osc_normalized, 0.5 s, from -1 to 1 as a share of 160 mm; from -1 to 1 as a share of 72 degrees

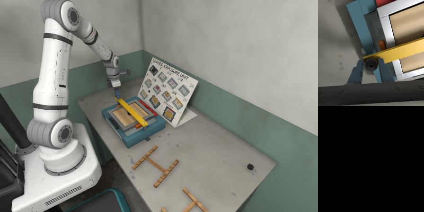R 407 326 123, 0 0 -100, -14 -99 0, 31. Base. Camera 164 -589 735, 40 68 -61, 86 -52 -1

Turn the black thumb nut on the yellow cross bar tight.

[0.000, 0.000, 0.000, 0.000, 0.000, 0.000, 0.99, 0.000, 0.000, 0.000]
